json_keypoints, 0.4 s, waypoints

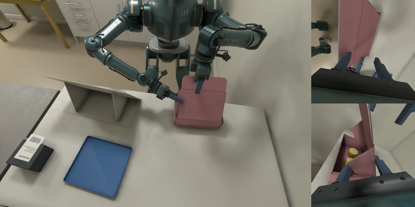R 517 43 124, 35 89 -29, 74 -7 67, 65. L 524 102 243, 17 -2 -98, 98 -9 17, 68. Base. Camera 949 -58 738, -55 -3 -83, -3 100 -1
{"right": {"points": [474.9, -64.0, 158.8, 485.5, 46.1, 95.9, 547.6, 40.2, 152.9]}, "left": {"points": [503.1, 104.0, 361.6, 566.8, 97.9, 251.0, 480.8, 105.5, 235.8]}, "base": [0.0, 0.0, 0.000]}

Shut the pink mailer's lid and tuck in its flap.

{"right": {"points": [473.5, -63.7, 158.6, 486.9, 46.2, 97.5, 545.5, 40.0, 151.2]}, "left": {"points": [489.0, 110.4, 346.9, 553.2, 103.9, 236.7, 467.3, 111.2, 221.0]}, "base": [-0.4, 0.5, 0.000]}
